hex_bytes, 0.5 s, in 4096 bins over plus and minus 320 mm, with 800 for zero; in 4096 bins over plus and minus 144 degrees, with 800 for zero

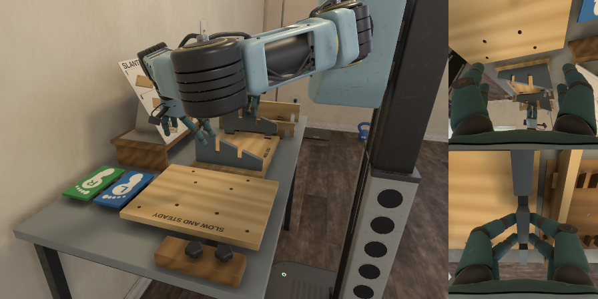R 108 373 1178, -10 99 3, 31 1 95, 12, tips 18 -14 129, 19 14 130, -19 14 130, -19 -14 130. L -99 293 745, 23 91 35, -83 0 56, 112, tips 19 66 131, 19 -66 131, -19 -66 131, -19 66 131. Base. Camera 499, 0 42 91, 100 0 0

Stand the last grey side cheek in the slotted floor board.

7FA7FF85D800800800FFF8007FA806800800800800800800800800800800800800800800800000800800800800800800800800800800800800800800800
